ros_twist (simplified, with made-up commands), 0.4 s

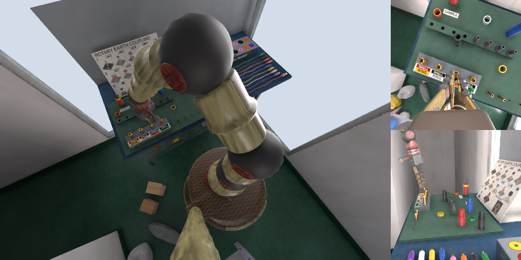R 503 203 1001, 18 8 -98, 40 -92 0, 6. Camera 29 165 1737, 36 -20 -91, -48 -88 0

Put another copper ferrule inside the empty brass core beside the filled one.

twist: {linear: {x: 0.001, y: 0.002, z: -0.008}, angular: {x: 0.00, y: 0.00, z: 0.00}}
gripper: {position: 0.000}
